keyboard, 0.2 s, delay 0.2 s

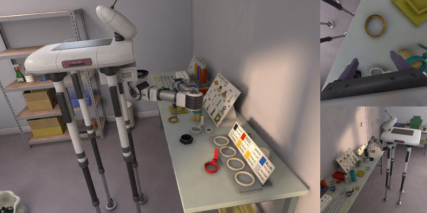R 83 761 1354, 1 100 0, 59 0 81, 92. Base. Camera 1669, -4 46 89, 100 8 0

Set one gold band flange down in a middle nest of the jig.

> a13 f15 w20 q1
